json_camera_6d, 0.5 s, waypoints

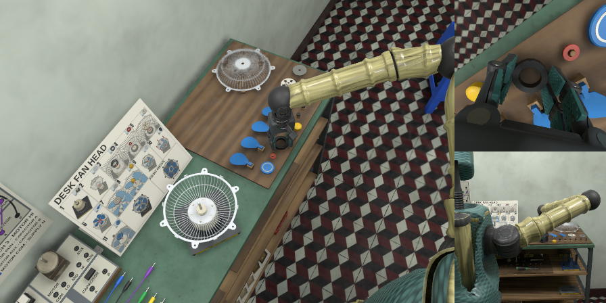R 192 -39 1372, 11 51 85, -98 20 1, 50. Base. Camera 1201, -11 -51 -85
{"arm": {"position": [0.192, -0.039, 1.372], "rotation": [0.163, 0.836, -0.524, -0.980, 0.197, 0.009], "gripper": 0.050}, "base": [0.000, 0.000, 0.000]}

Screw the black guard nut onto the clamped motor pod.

{"arm": {"position": [0.069, 0.014, 1.228], "rotation": [0.582, 0.663, -0.471, -0.806, 0.549, -0.223], "gripper": 0.040}, "base": [0.000, 0.000, 0.000]}
